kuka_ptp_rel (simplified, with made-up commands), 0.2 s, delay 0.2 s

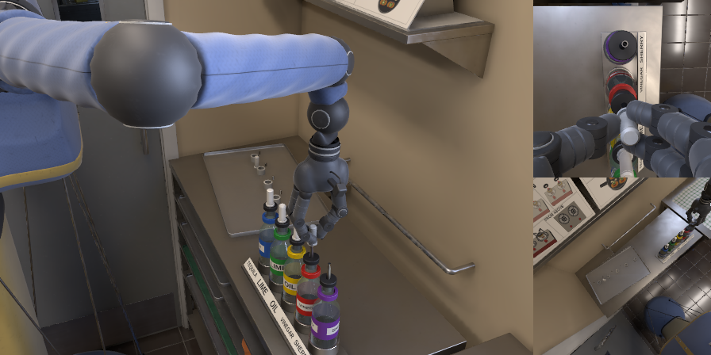R joints 123 71 -132 115 -78 7 -46, 599 -533 277, -5 1 -100, -100 5 5, 1, tips 0 -12 176, 15 13 178, -15 10 178. Torso joints 904. Base. Camera 197 -1327 919, 30 81 -50, 94 -35 0

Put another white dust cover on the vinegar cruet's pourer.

PTP_REL {A1 -0.49, A2 0.01, A3 -0.03, A4 -0.06, A5 0.39, A6 -0.32, A7 -0.03}
GRIP(0.0)
